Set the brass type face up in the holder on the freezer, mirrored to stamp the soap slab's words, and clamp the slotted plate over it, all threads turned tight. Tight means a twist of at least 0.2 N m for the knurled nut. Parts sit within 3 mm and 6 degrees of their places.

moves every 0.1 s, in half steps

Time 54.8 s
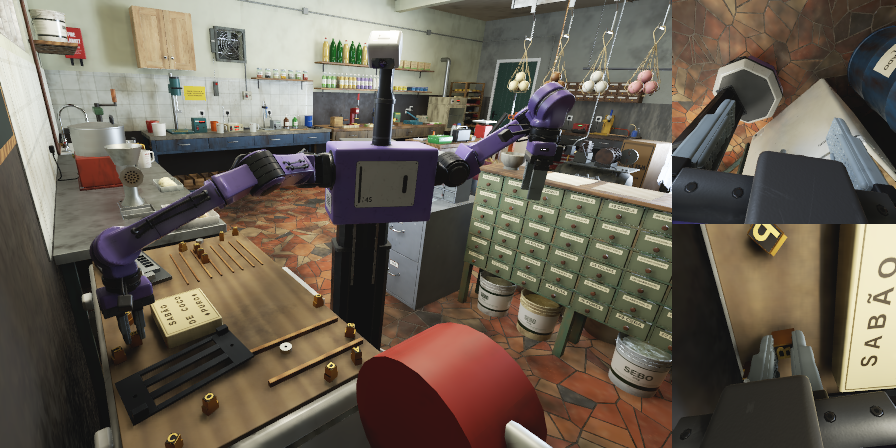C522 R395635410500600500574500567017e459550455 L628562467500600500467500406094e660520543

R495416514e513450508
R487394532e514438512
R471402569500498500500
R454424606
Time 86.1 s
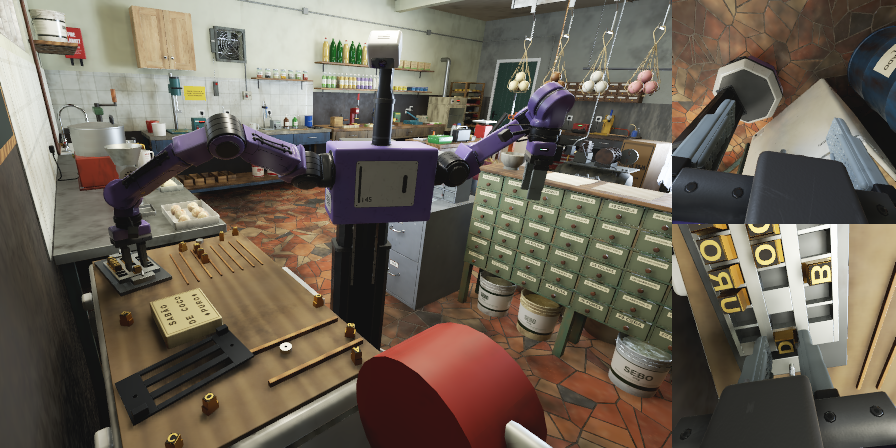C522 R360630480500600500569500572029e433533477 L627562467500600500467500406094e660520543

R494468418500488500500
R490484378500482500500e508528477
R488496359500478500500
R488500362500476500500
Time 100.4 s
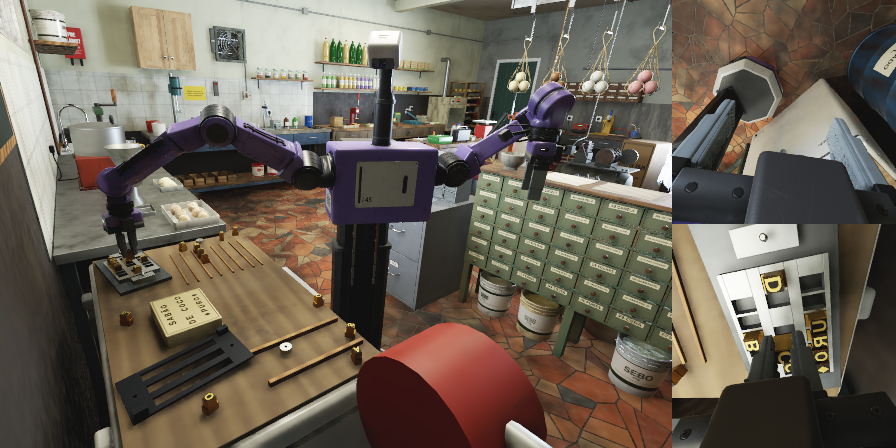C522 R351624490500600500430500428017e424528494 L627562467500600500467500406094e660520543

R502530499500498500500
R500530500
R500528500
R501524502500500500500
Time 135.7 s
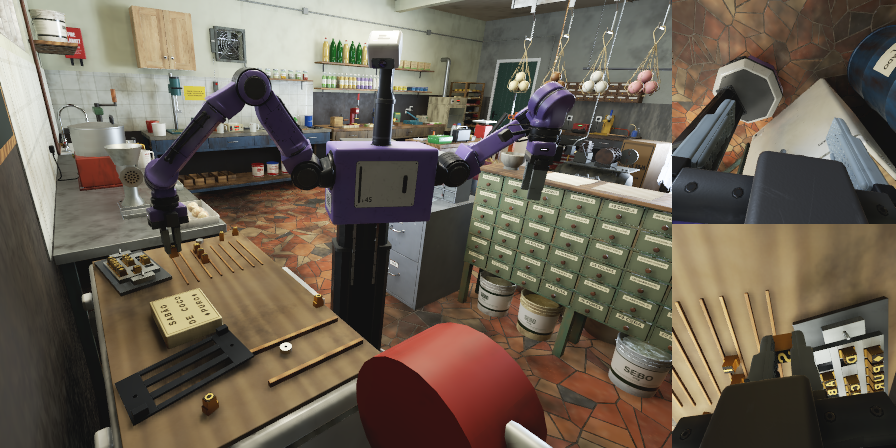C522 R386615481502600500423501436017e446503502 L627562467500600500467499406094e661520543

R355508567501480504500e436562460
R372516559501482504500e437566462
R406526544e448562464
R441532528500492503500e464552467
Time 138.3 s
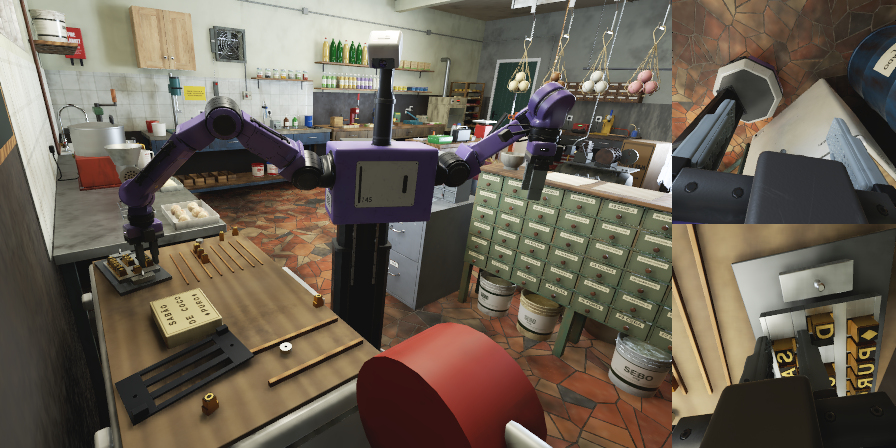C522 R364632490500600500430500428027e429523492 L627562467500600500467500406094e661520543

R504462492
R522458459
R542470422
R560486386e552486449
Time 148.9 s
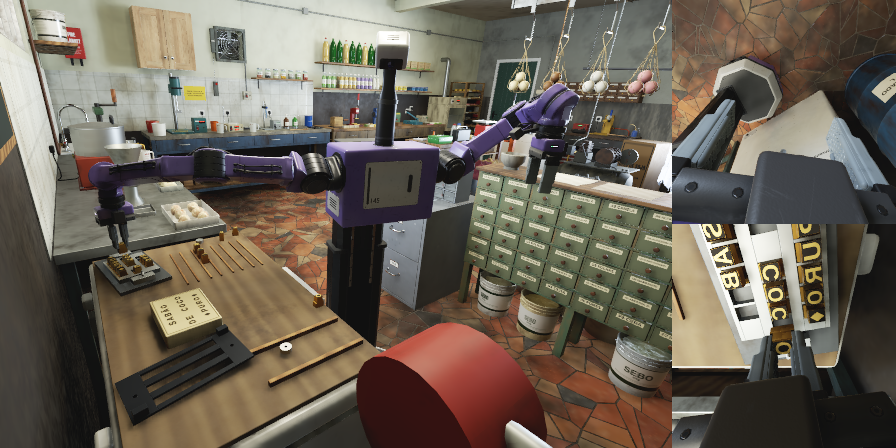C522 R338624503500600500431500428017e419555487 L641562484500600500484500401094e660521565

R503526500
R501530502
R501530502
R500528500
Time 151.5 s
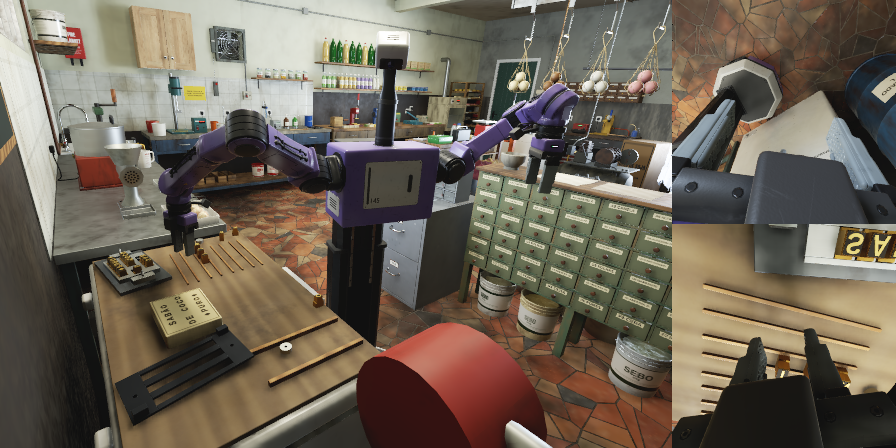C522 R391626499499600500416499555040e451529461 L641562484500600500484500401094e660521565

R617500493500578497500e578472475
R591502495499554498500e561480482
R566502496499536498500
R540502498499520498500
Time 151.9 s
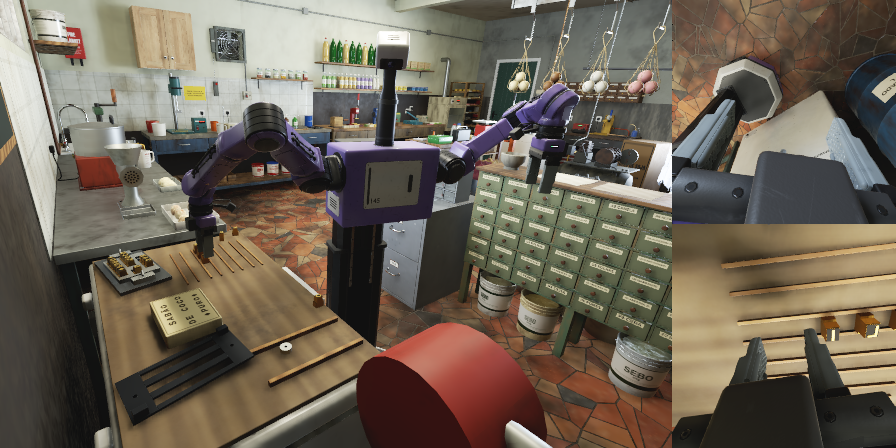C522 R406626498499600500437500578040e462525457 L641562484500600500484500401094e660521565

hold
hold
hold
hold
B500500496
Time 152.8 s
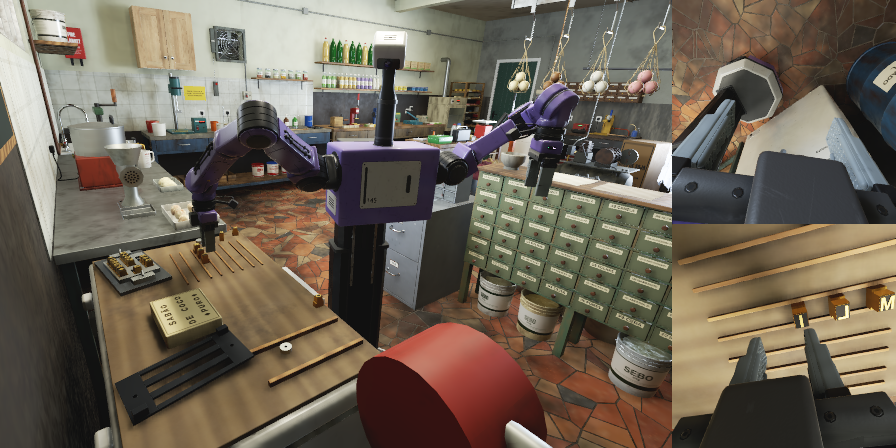C522 R403626511500600500447500585040e457524463 L634562474500600500474499403094e661521556

B500500431
L496500498 B500500426
B500500426
R501500502 B500500430
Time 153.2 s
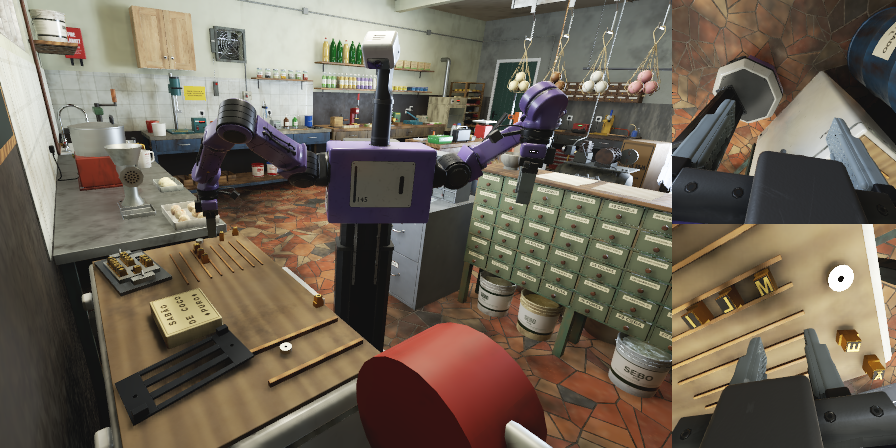C522 R397626537500600500463500593040e440524481 L618562458500600500457500410094e659520530

B500500438
B500500449
L503500500 B500500464
R500500497 B500500481
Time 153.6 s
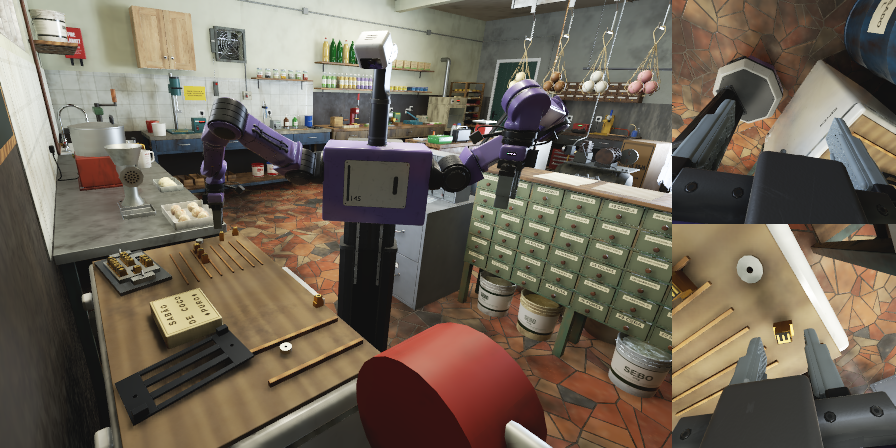C522 R397626559500600500478500598040e430524497 L602562446500600500443500418094e654520512

L506500501
R502498496
hold
hold
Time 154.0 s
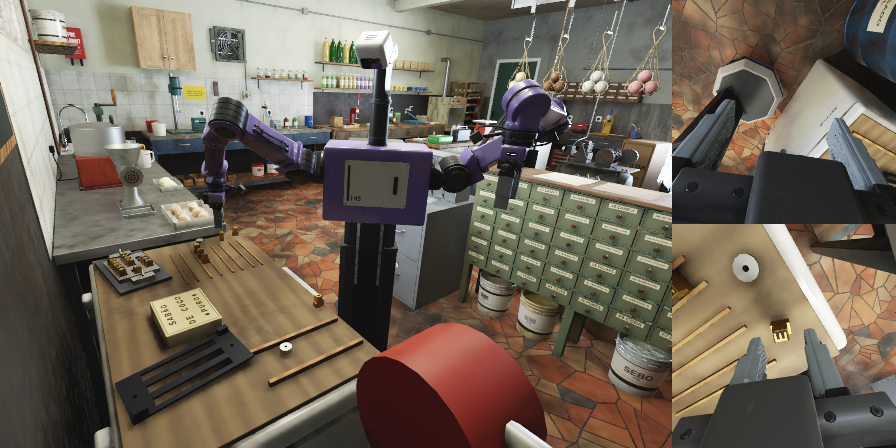C522 R397626559500600500479500598040e430524498 L602562446500600500443500418094e654520511

hold
hold
R499504498
R499508496
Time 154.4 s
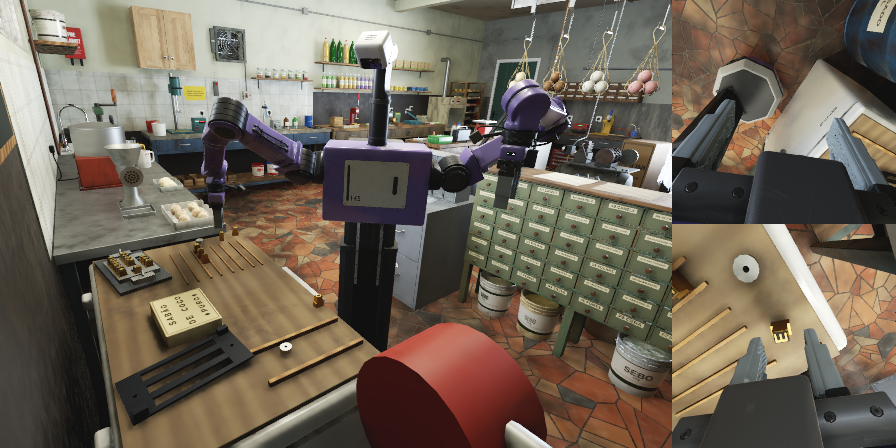C522 R397626559500600500479500598040e430524498 L602562446500600500443500418094e654520511

R499512496
R498514497
R499512498
hold
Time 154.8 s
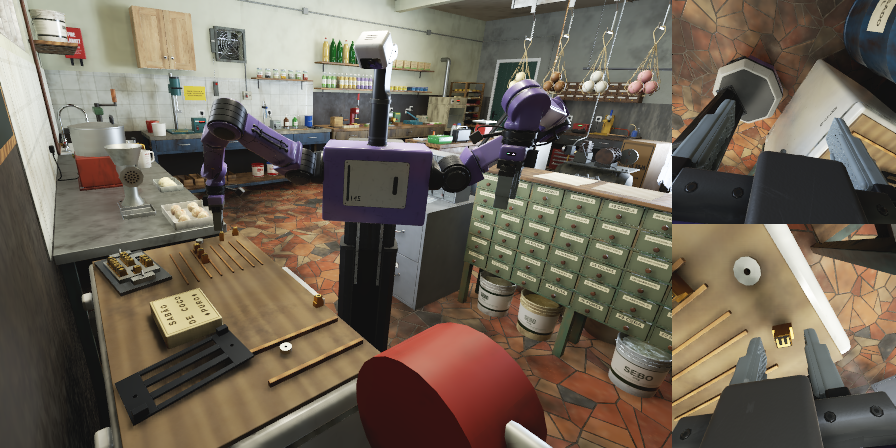C522 R397628558500600500479500598040e429524498 L602562446500600500443500418094e654520511

hold
hold
R504510499500498500494
R506520498500498500488
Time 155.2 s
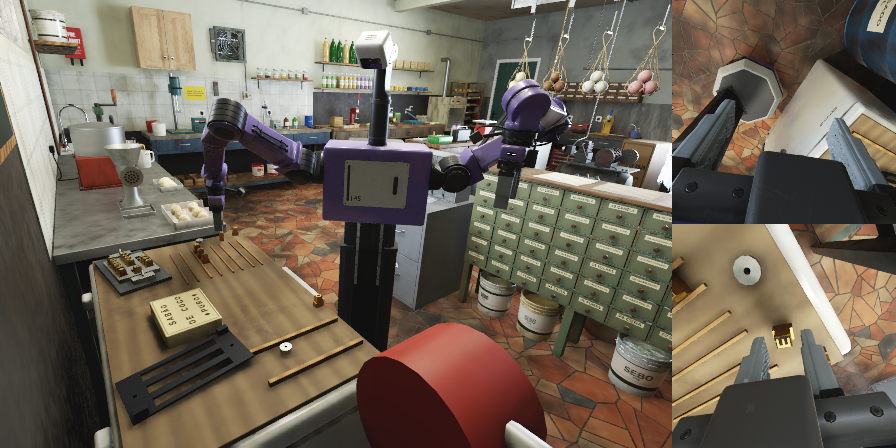C522 R397629558500600500478500598028e429524498 L602562446500600500443500418094e654520511

R505530496
R502532499
R502528499
R500522500
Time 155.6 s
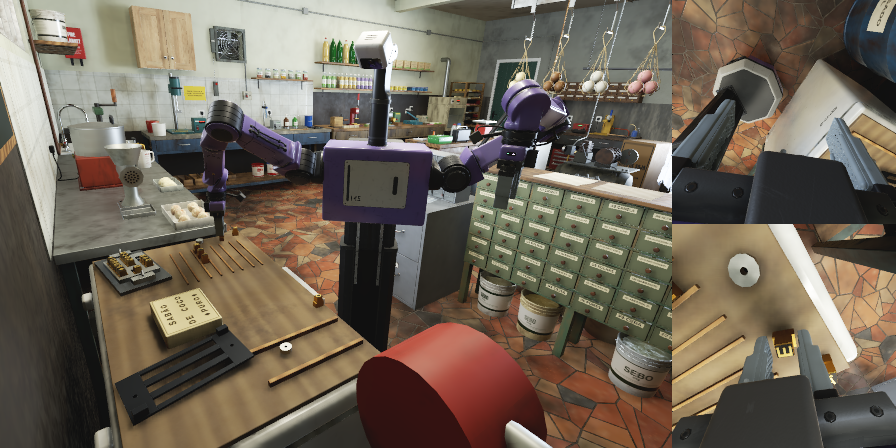C522 R397634558500600500478500597028e427526500 L602562446500600500443500418094e654520511

R500516500
hold
R500504500
hold
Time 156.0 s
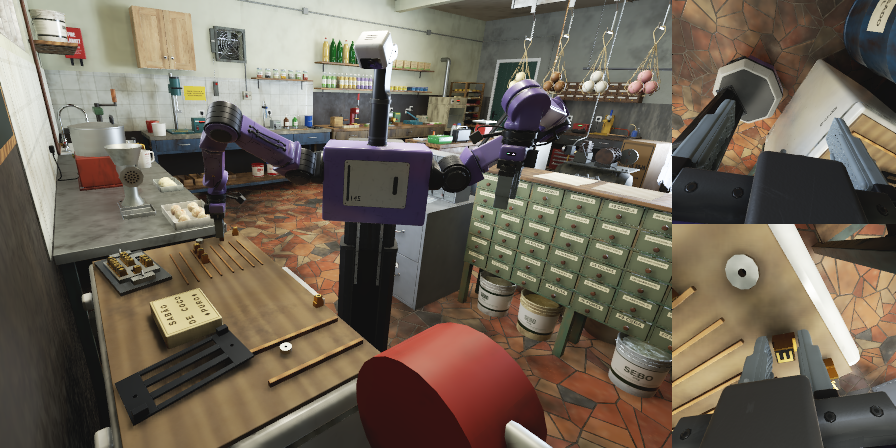C522 R397635558500600500478500597028e426526500 L602562446500600500443500418094e654520511

R500500500500498500472
R500500500
hold
hold
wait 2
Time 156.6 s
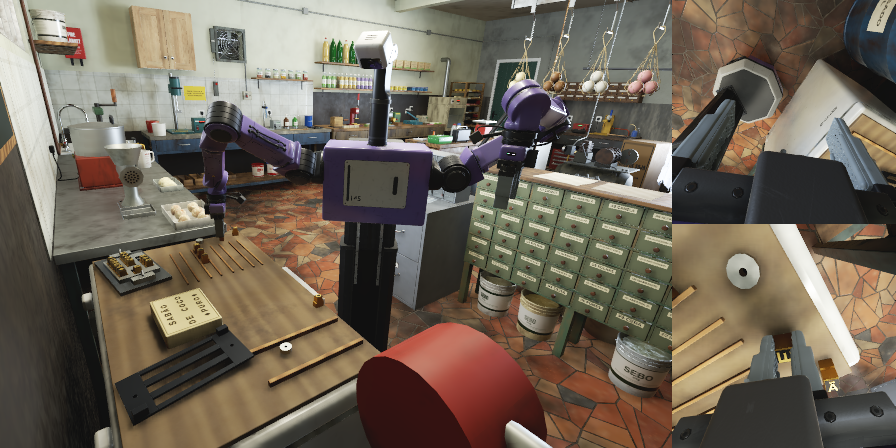C522 R397635558500600500477500597017e426526500 L602562446500600500443500418094e654520511

R500476500
R499450498500502500500e527486480
R493416488500506500500e551474468
R485396469500514500500e566472459
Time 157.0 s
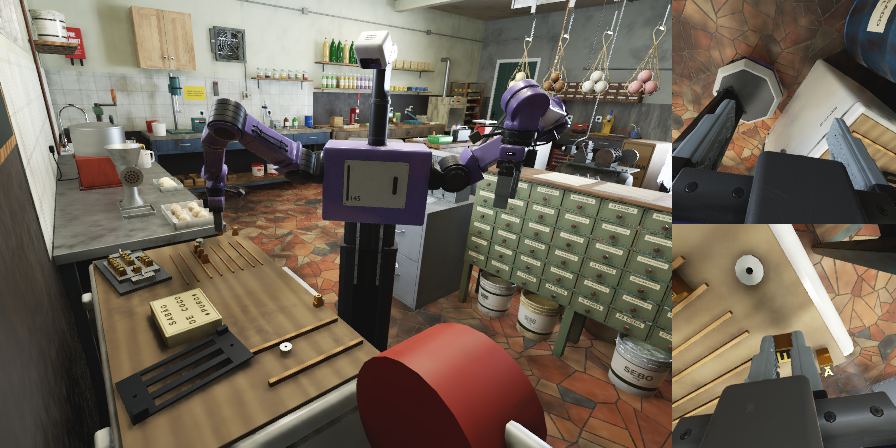C522 R397627557500600500479500598017e430525498 L602562446500600500443500418094e654520511

R462404431500526500500e574474455
R443426398500538500500e570486453
R425458371500548500500e555500457
R419480359500556500500e540510463
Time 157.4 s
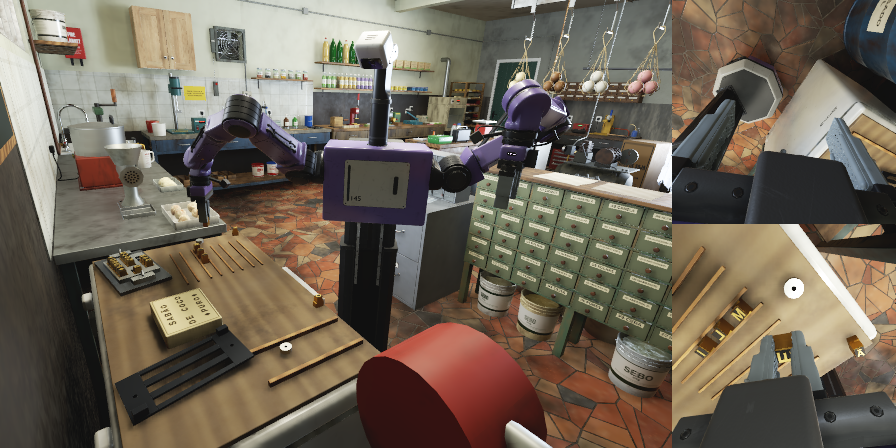C522 R389616544500600500496500600017e441522490 L602562446500600500443499418094e654520511

R417492353499562498500e525518469
R417498353497564500500e512524476
R417500353498566501500e500528480
R417500353498564501500e491532484
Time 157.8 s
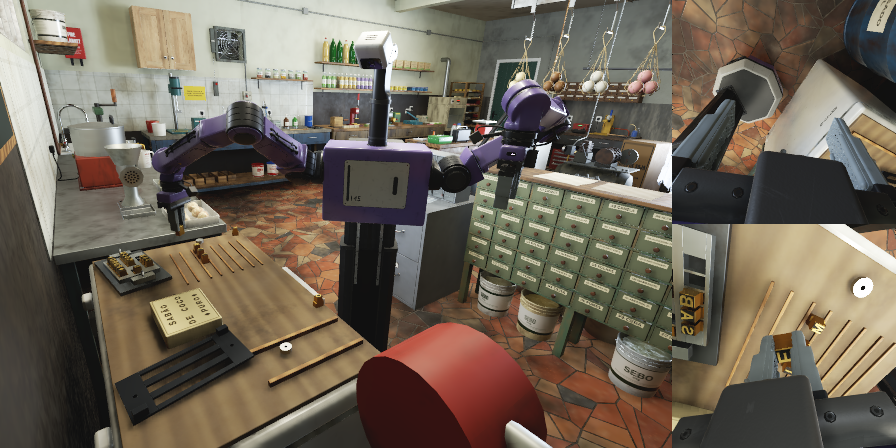C522 R374615518500600501534499594017e444525486 L602562446500600500443500418094e654521511

R415502351498562501500e482534489
R418504354498558501500e472538493
R423510365498550501500e465544496
R432518381498540501500e460546500
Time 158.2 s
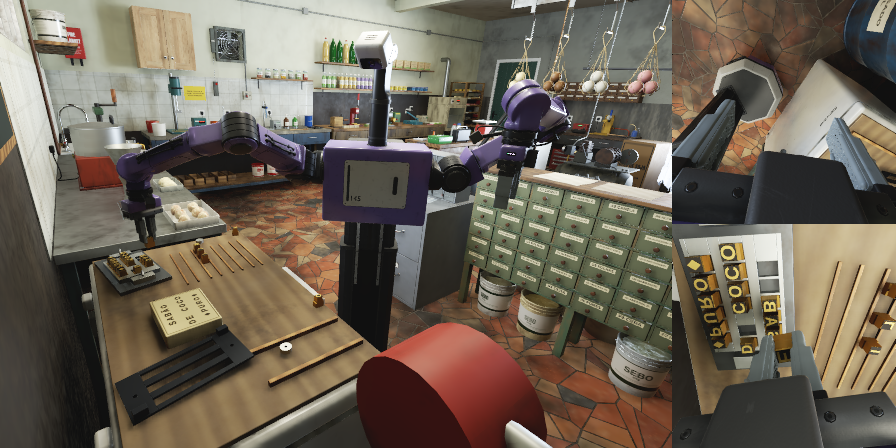C522 R361615495500600501562499579017e440531484 L602562446500600500443500418094e654521511

R449528414498528501500e466544500
R468536447497518502500
R484538475
R493534490
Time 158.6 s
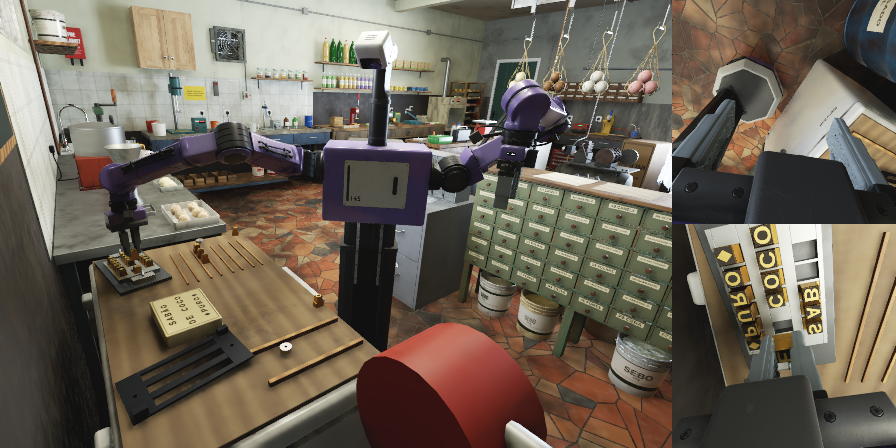C522 R356621485500600500569500572017e436538484 L602562446500600500443500418094e654521511

hold
R500510500500500500500
hold
hold
hold
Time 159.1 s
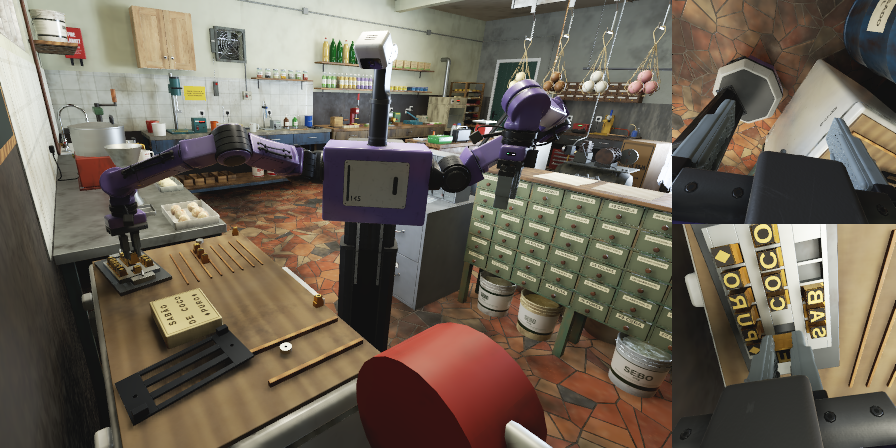C522 R356623485500600500569500572017e435539484 L602562446500600500443500418094e654521511

R501508502
R501518502
R500528500
R500532500
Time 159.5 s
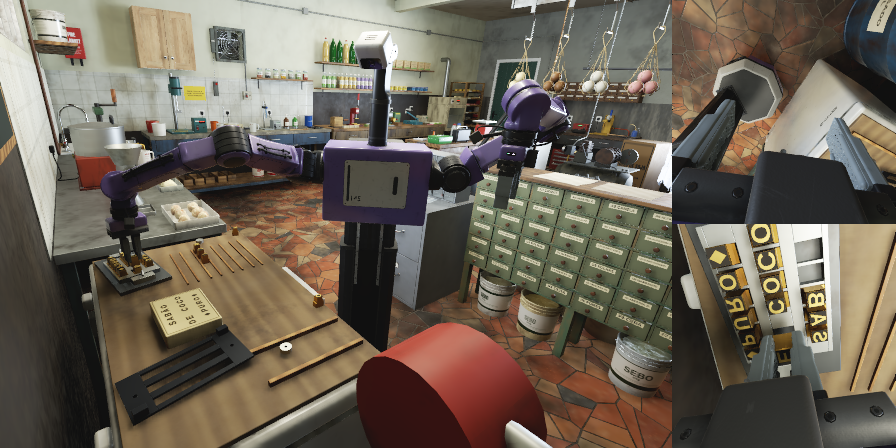C522 R356625485500600500569500572017e435540484 L602562446500600500443500418094e654521511

R500532500
R501528502
R500522500
R500518500
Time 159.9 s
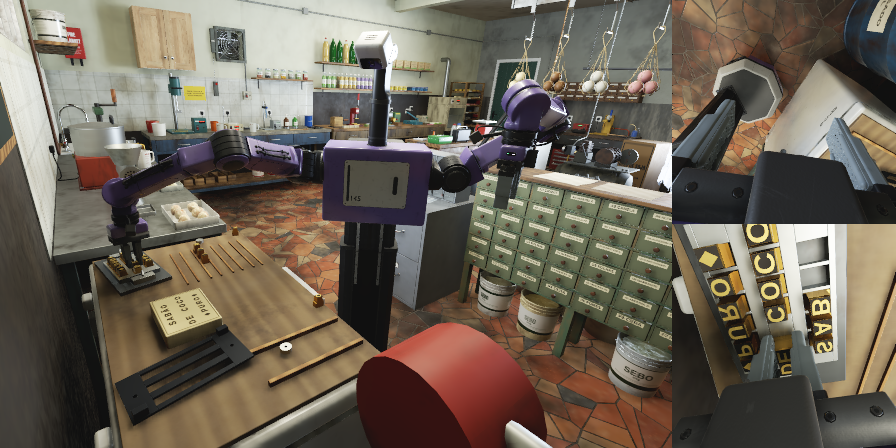C522 R356631485500600500569500572017e433542483 L602562446500600500443500418094e654521511

R500512500
R500508500500500500510
hold
hold
hold
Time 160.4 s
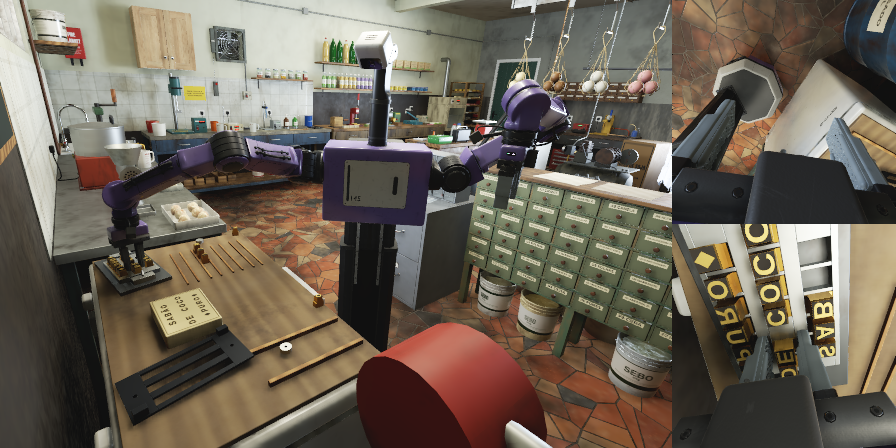C522 R356632485500600500569500572027e433543483 L602562446500600500443500418094e654521511

R501478502e506492498
R504456505e512480499
R520438530500504500500e525460497
R538438562500508500500e535450497
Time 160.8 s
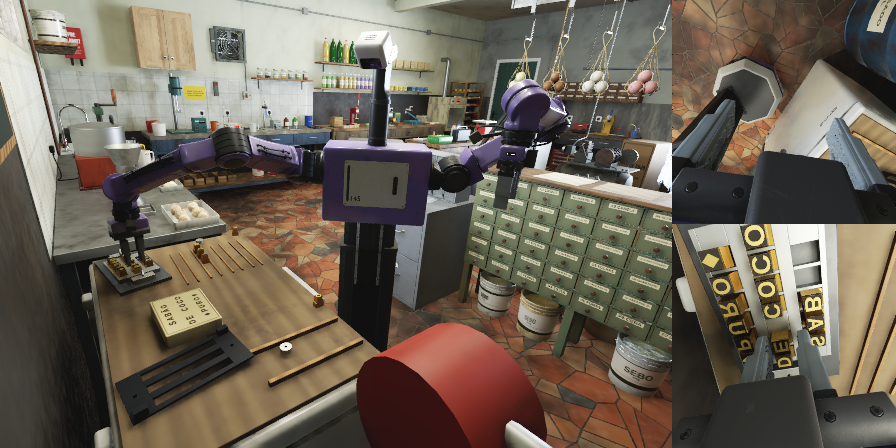C522 R357626487500600500570500571027e435541483 L602562446500600500443500418094e654521511

R558454596500514500500e540444498
R572472618500518500513e540450500
R582488631500520500500e534456502
R585496636502522499500e526464505
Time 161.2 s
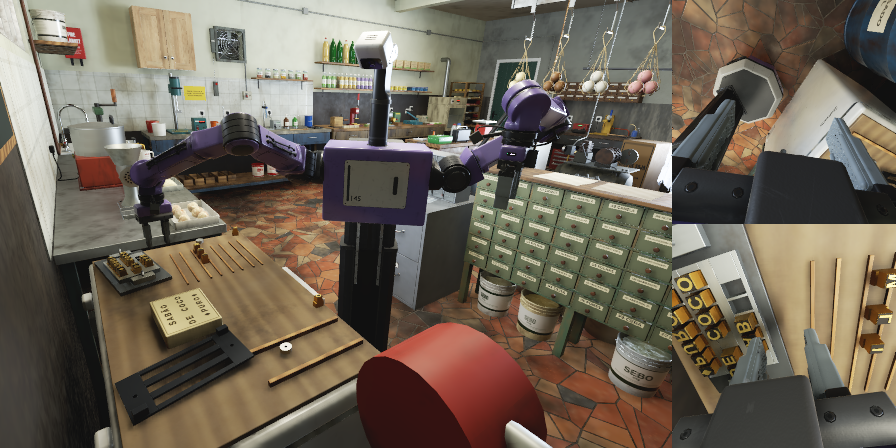C522 R369621506499600500577501564040e441532483 L602562446500600500443500418094e654521511

R586500638502524499500e516470508
R588500639502526499500e507478510
R588500639500528497500e496480515
R588500639502528499500e487484519
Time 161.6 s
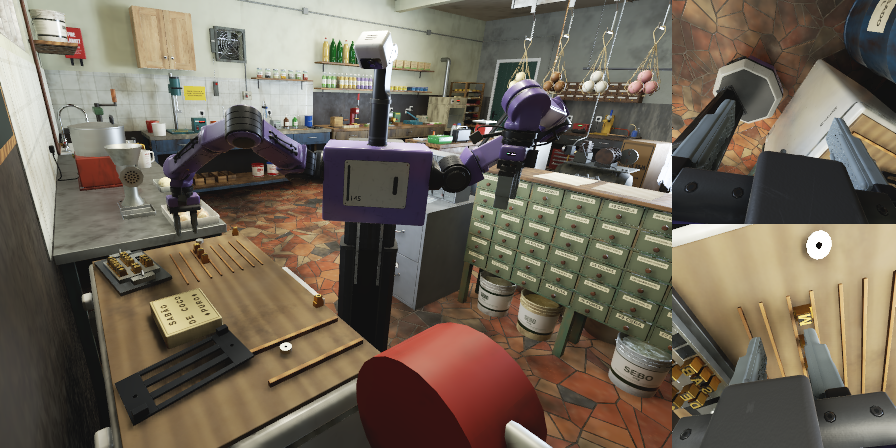C522 R382621528500600500585500553040e443527485 L602562446500600500443500418094e654520511

R586502638502528499500e476486525
R586502638502526499500e466492528
R586502638502526499500e454496536
R585502636502522499500e445502543
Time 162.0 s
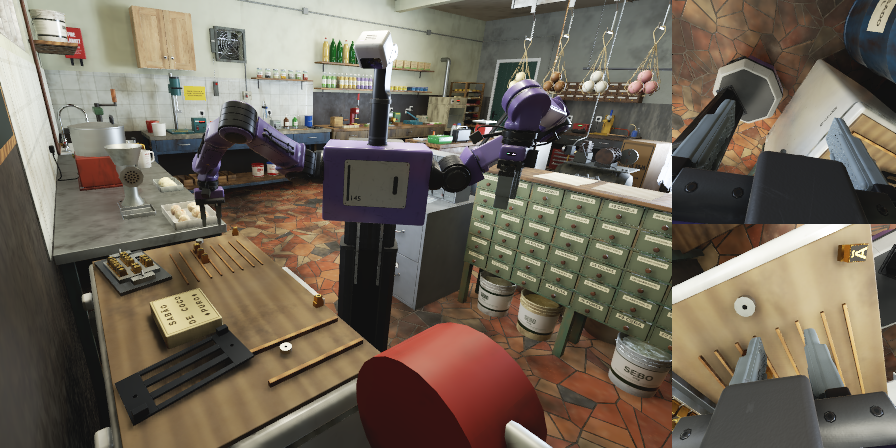C522 R396621550500600500592500539040e439525489 L602562446500600500443500418094e654520511

R578508626500520500500e438506548
R570516612500516500500
R552526584
R536532556502506499500
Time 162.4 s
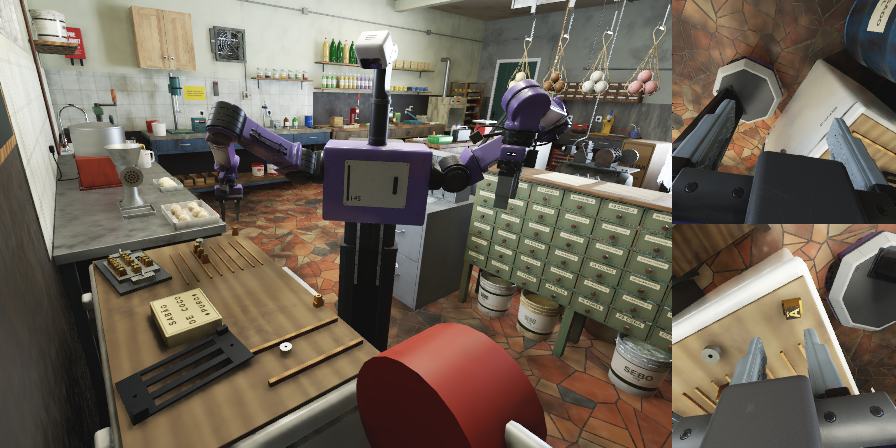C522 R407623567500600499595501532040e429526497 L602562446500600500443500418094e654520511

R519532529
R509530513502502499500
hold
R500510500
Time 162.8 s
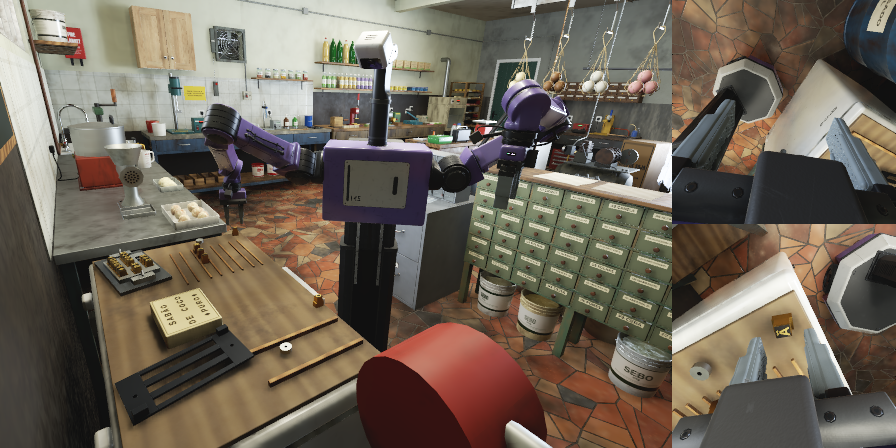C522 R408628570500600500595500531040e424528501 L602562446500600500443500418094e654520511

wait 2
R500500500
hold
R500506500500500500494
R500514500
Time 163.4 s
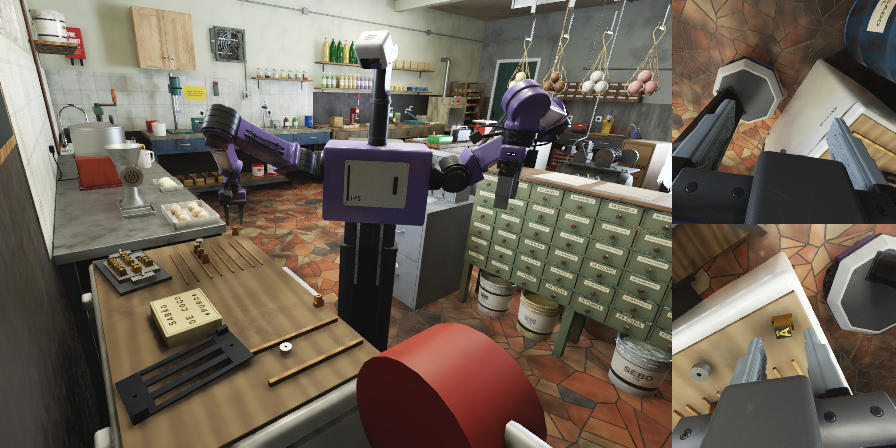C522 R408628570500600500595500531038e424528501 L602562446500600500443500418094e654520511

R500524500500500500489
R500530500
R498532501
R500528500
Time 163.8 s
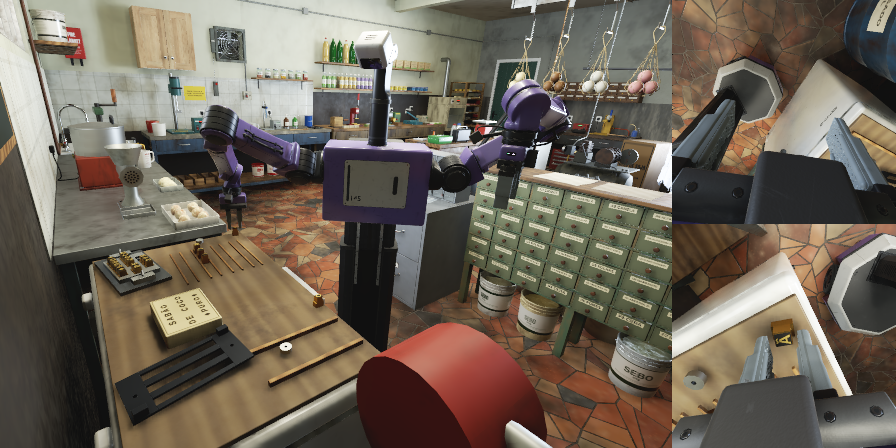C522 R408633570500600500595500531027e422529503 L602562446500600500443500418094e654520511

R500520500
R500512500
R500506500
hold
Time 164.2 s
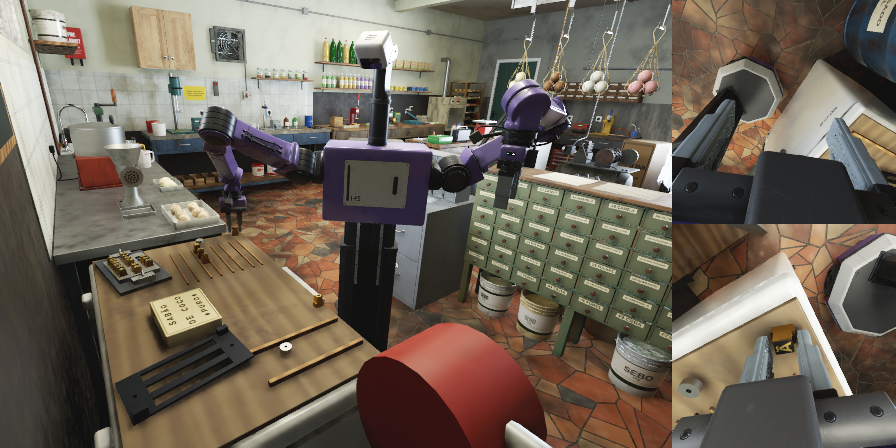C522 R408635570500600500595500531027e421530504 L602562446500600500443500418094e654520511

hold
R500500500500500500472
hold
hold
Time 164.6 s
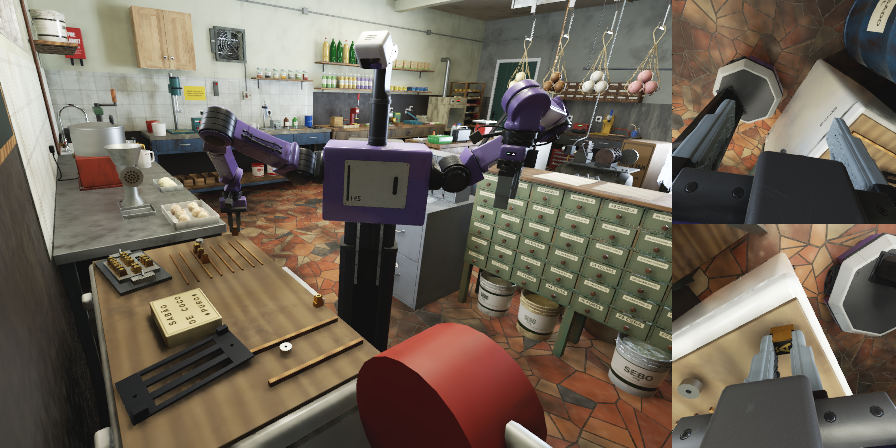C522 R408635570500600500595500531017e421530504 L602562446500600500443500418094e654520511

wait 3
R500476500e511498485
R499450498500496500500
R489414488500478500500
R476394471500452500500
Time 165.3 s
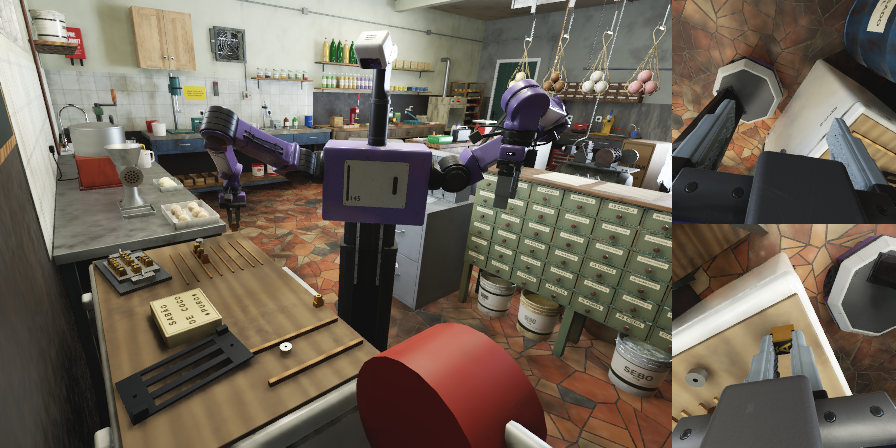C522 R408629570500600500594500533017e424529501 L602562446500600500443500418094e654520511

R454404444500418500500e570474443
R436430423500390500500e567484446
R425460411502374499500e554494455
R424480410500366500500e541496468
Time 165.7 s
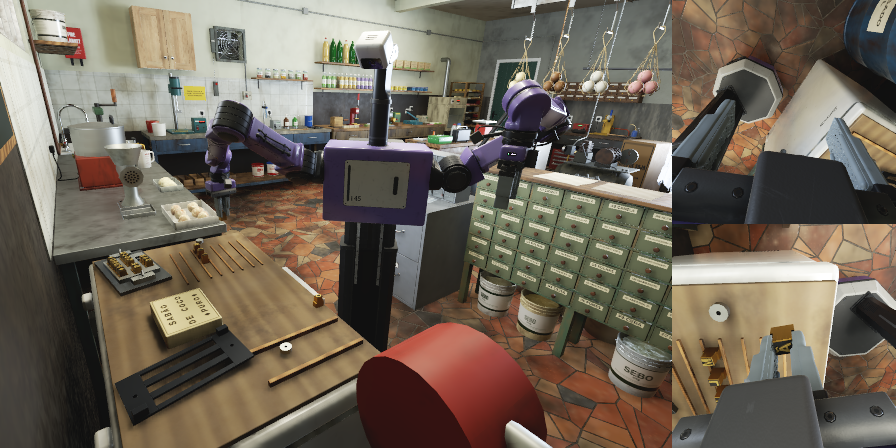C522 R399616559500600500564500576017e435525492 L602562446500600500443500418094e654521511

R427492415500366500500e531498477
R432496418500364500500e521500485
R434498420500364500500e514502489
R436498423500364500500e508502491
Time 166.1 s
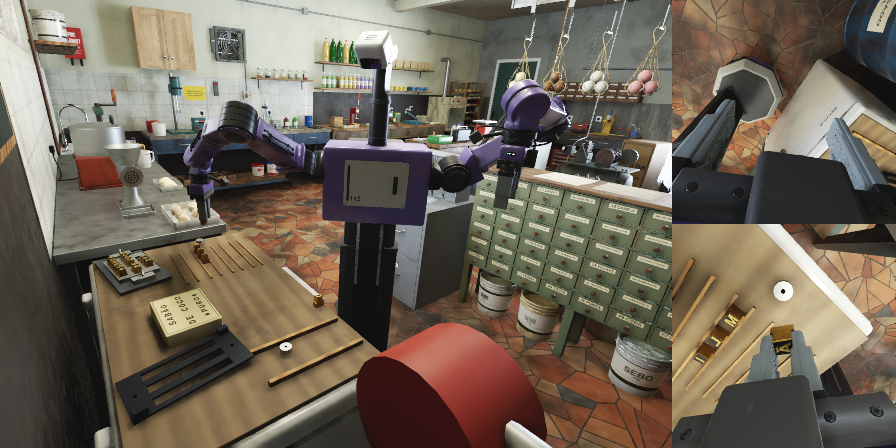C522 R387615545500600501494499600017e439525489 L602562446500600500443500418094e654520511

R436500423500366500500e504504495
R437500425500366500500e500506497
R437500425499366498500e496506498
R436500423499364498500e491508502
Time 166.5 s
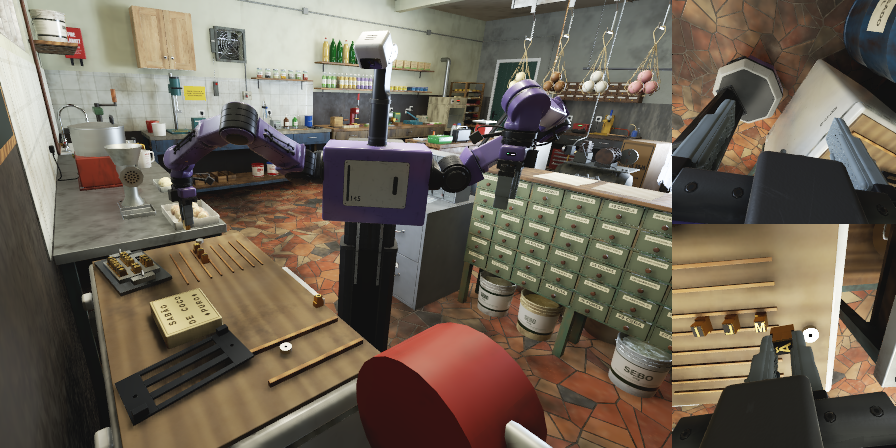C522 R377615533500600501427500568017e439526488 L602562446500600500443500418094e654521511

R435498421497364500500e487508502
R431500419498364501500e484510505
R427500415498366501500e479514505
R424502410498366501500e474518509
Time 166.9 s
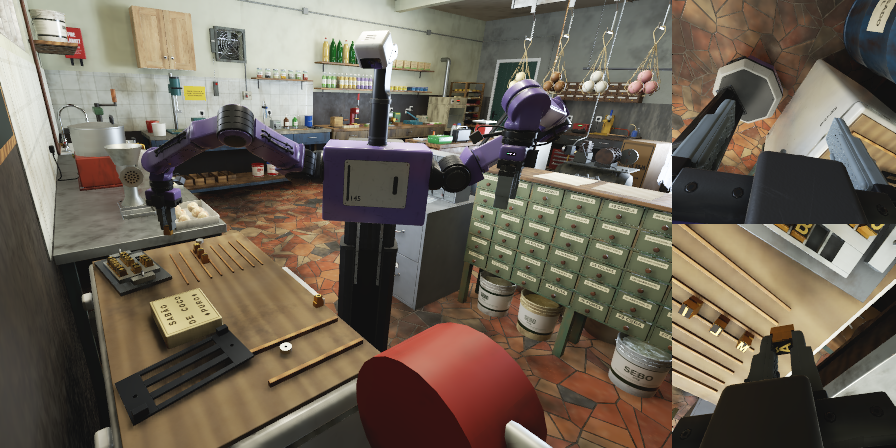C522 R367615522501600500400501507017e437528489 L602562446500600500443500418094e654520511

R422508408498376501500e467526509
R426516410498388501500
R442526431498416501500
R461534454498444501500
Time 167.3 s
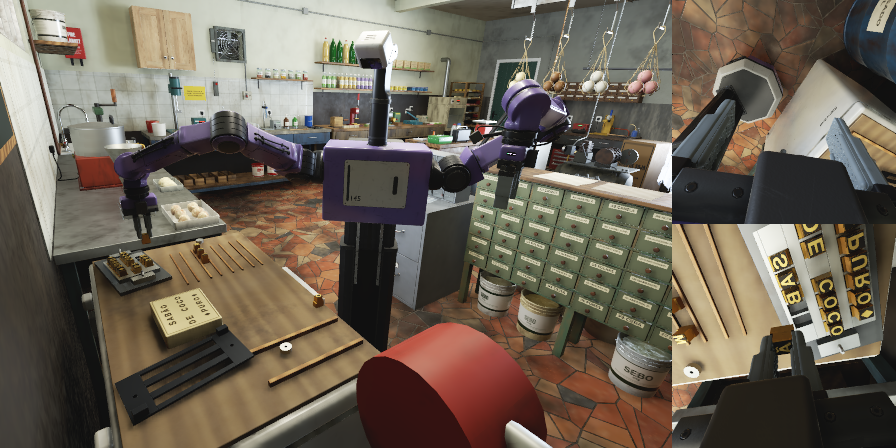C522 R354617505501600500422501438017e431532490 L602562446500600500443500418094e654520511

R482536479498470501500
R493532490
R499522498
hold
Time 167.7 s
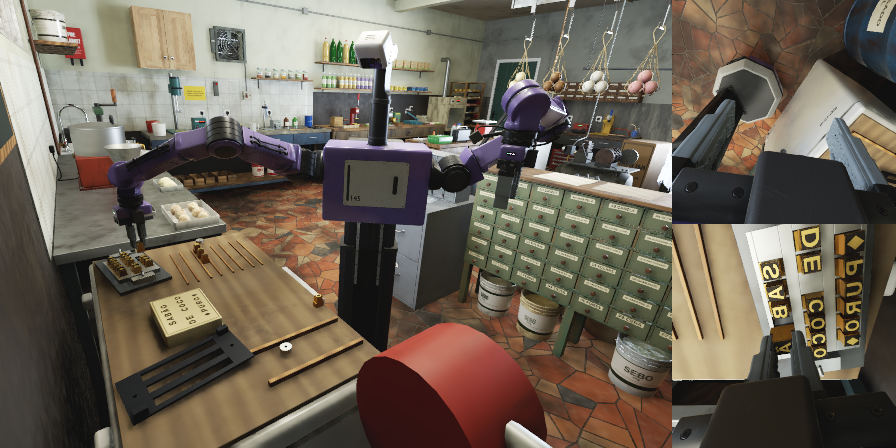C522 R352623503500600500431500428017e428536491 L602562446500600500443500418094e654520511

hold
hold
hold
R501508502
R503518500
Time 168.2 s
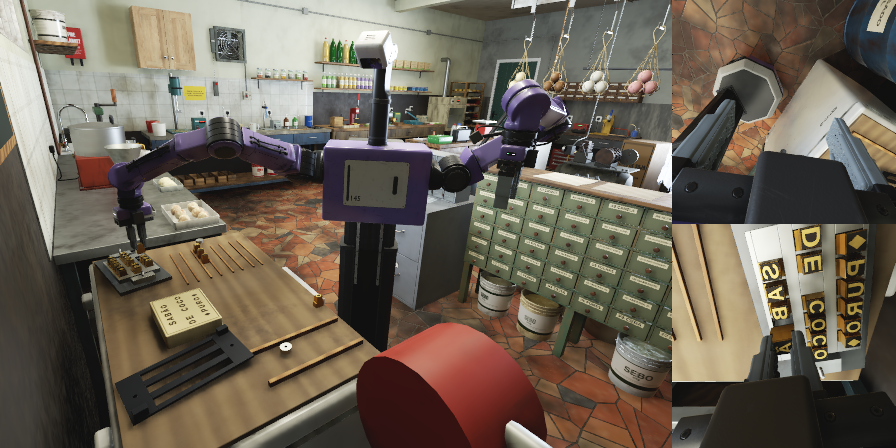C522 R352623503500600500431500428017e428536491 L602562446500600500443500418094e654520511

R502526499
R502530499
R500530500501500502500e497522492
R501528502
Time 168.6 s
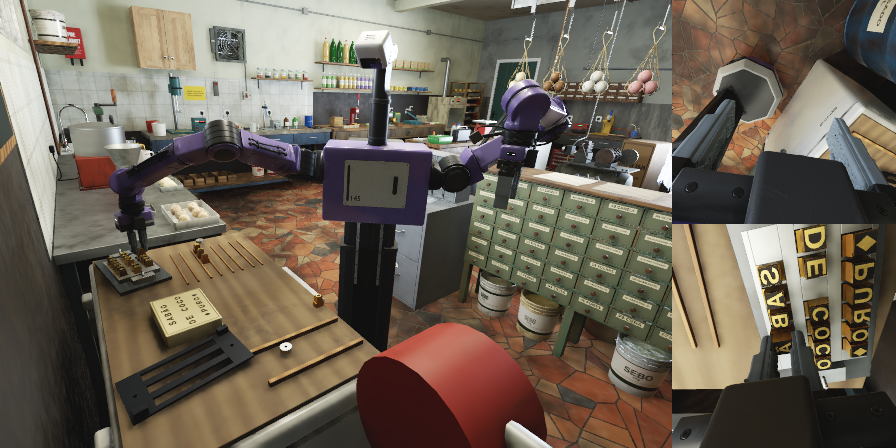C522 R352628503500600500431500428017e427538491 L602562446500600500443500418094e654520511

R500522500
R500518500
hold
R500508500500500500510
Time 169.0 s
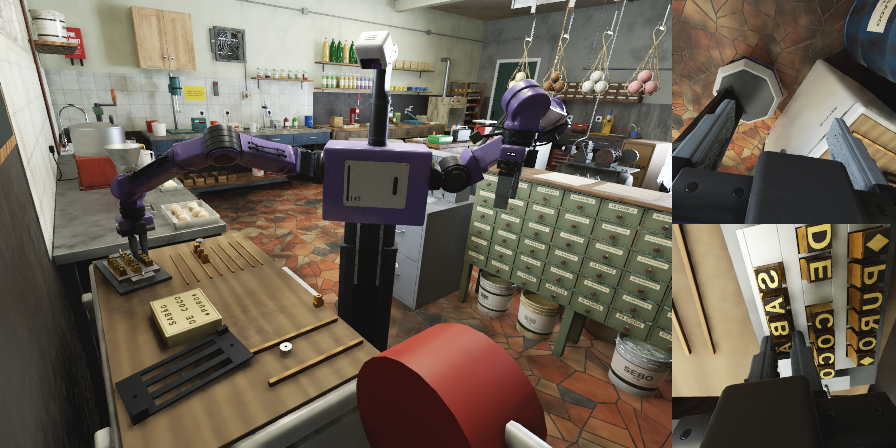C522 R352632502500600500431500428017e427540490 L602562446500600500443500418094e654521511

hold
hold
hold
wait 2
R501476502
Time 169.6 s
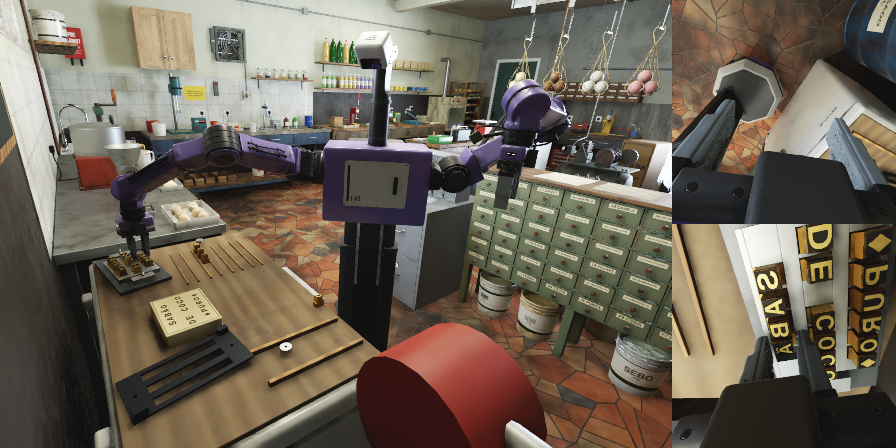C522 R352632502500600500431500428027e427541490 L602562446500600500443500418094e654521511

R506452498
R537436483500502500500
R577438466e576446464
R618456448500504500500e608446448
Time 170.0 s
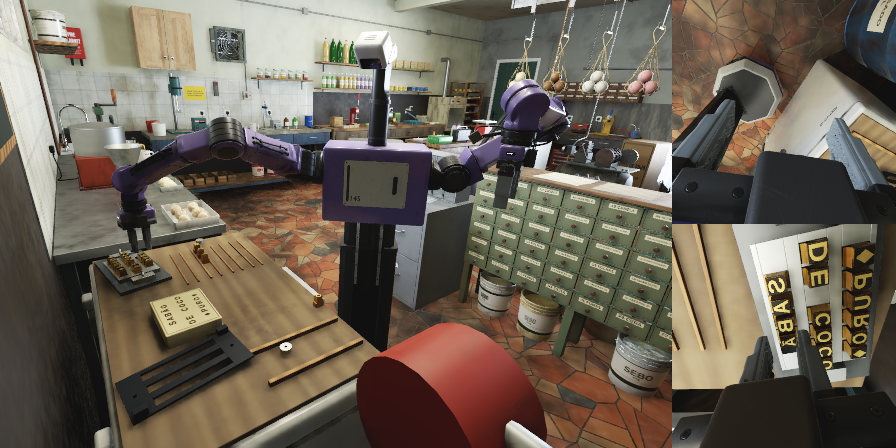C522 R354625501500600500430500428027e432534488 L602562446500600500443500418094e654521511

R643474437e627452446
R655490433500504497500e636460452
R650498437500506497500e632462467
R610500457e585454497
